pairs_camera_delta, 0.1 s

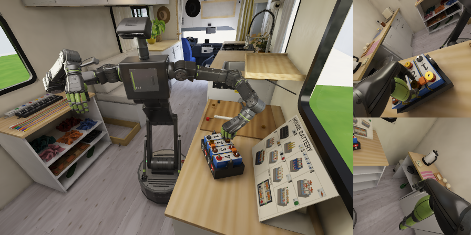R -422 -61 753, 6 83 56, 32 51 -79, 96, tips 15 -12 123, 21 106 124, 4 106 125, -13 107 122, -28 104 102. L 276 109 858, 6 83 55, 99 -14 9, 15, tips 15 -26 125, 17 -67 126, 6 -45 70, -10 -41 62, -22 -40 56. Base. Camera 726, -7 -83 -56

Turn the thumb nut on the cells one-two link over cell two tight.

R: position x=+0 y=+0 z=+0 thumb thumb_x=+0 thumb_y=+0 thumb_z=+0 | L: position x=+0 y=+0 z=+0 grip=-15 thumb thumb_x=+2 thumb_y=-12 thumb_z=-3 index index_x=+0 index_y=+12 index_z=-3 middle middle_x=+0 middle_y=+0 middle_z=+0 ring ring_x=+0 ring_y=+0 ring_z=+0 little little_x=+0 little_y=+0 little_z=+0 | base forward=+0 left=+0 turn_left=+0.0
